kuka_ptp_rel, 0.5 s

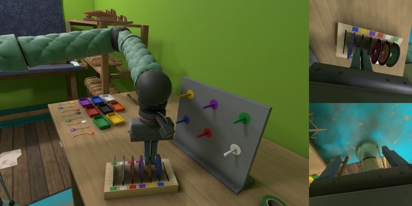R joints 111 27 -80 117 115 -98 94, 542 45 328, 0 0 -100, 0 -100 0, 110. L joints 25 101 -31 113 97 -78 -4, 567 667 77, 6 -2 -100, -37 -93 0, 4. Torso joints 524. Camera 912 441 422, -77 51 -39, 53 85 7

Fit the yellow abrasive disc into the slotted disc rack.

L: PTP_REL {A1 0.54, A2 0.16, A3 1.14, A4 -0.04, A5 0.72, A6 -1.51, A7 -0.02}
L: GRIP(12.8)
